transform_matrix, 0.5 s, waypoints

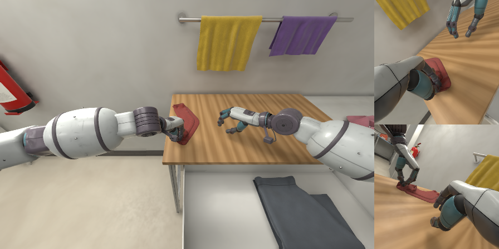R 722 -188 220, 32 35 -88, 59 66 47, 30, tips 21 33 153, 30 83 155, 6 84 154. L 680 49 179, 10 -5 -99, -89 44 -11, 0, tips 23 -58 149, 32 -68 154, 6 -66 153. Base. Head 0 42. Camera 237 0 673, 74 0 -67, 0 -100 0
right matrix: -0.744 0.588 0.317 0.722 0.668 0.657 0.348 -0.188 -0.004 0.471 -0.882 0.220; gripper: 0.030; thumb: 0.021 0.033 0.153; index: 0.030 0.083 0.155; middle: 0.006 0.084 0.154
left matrix: -0.439 -0.893 0.097 0.680 -0.899 0.436 -0.050 0.049 0.002 -0.110 -0.994 0.179; gripper: 0.000; thumb: 0.023 -0.058 0.149; index: 0.032 -0.068 0.154; middle: 0.006 -0.066 0.153
base: 0.000 0.000 0.000
head: 0.000 0.734

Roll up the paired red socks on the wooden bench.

right matrix: -0.744 0.588 0.318 0.721 0.668 0.657 0.348 -0.188 -0.004 0.471 -0.882 0.220; gripper: 0.031; thumb: 0.022 0.033 0.153; index: 0.030 0.084 0.155
left matrix: -0.438 -0.896 -0.065 0.685 -0.899 0.437 0.030 0.047 0.001 0.072 -0.997 0.199; thumb: 0.025 -0.077 0.140; index: 0.029 -0.049 0.146; middle: 0.007 -0.059 0.149
